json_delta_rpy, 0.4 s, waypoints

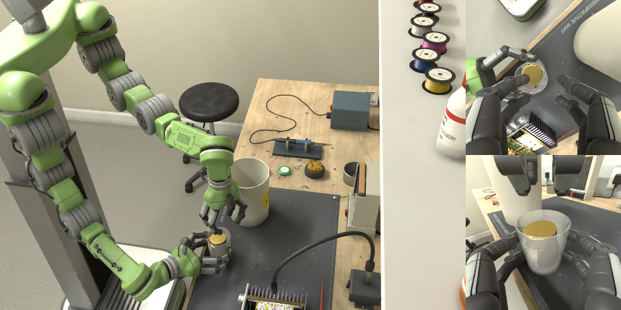R 543 -223 36, 59 76 -27, 79 -61 0, 58, tips 18 -37 147, 18 38 146, -18 36 146, -18 -35 146. L 563 -202 125, 0 0 -100, 67 75 0, 41, tips 19 28 147, 18 -29 146, -18 -29 146, -18 29 146. Camera 829 -1018 1119, -20 72 -66, 97 22 -6

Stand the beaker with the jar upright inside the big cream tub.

{"right": {"position": {"x": -0.4, "y": 0.1, "z": -0.8}, "rotation": {"roll": -0.1, "pitch": 0.0, "yaw": 0.0}, "grip": 0.34, "thumb": {"thumb_x": 0.0, "thumb_y": 12.0, "thumb_z": -2.3}, "index": {"index_x": 0.0, "index_y": -18.3, "index_z": -3.0}, "middle": {"middle_x": 0.0, "middle_y": -17.6, "middle_z": -3.5}, "ring": {"ring_x": 0.0, "ring_y": 16.0, "ring_z": -3.3}}, "left": {"position": {"x": 0.6, "y": 1.1, "z": -19.2}, "rotation": {"roll": -0.2, "pitch": -0.1, "yaw": -0.1}, "grip": 0.22, "thumb": {"thumb_x": 0.0, "thumb_y": -6.8, "thumb_z": 0.0}, "index": {"index_x": 0.0, "index_y": 7.0, "index_z": 0.0}, "middle": {"middle_x": 0.0, "middle_y": 8.2, "middle_z": 0.0}, "ring": {"ring_x": 0.0, "ring_y": -7.2, "ring_z": 0.0}}}
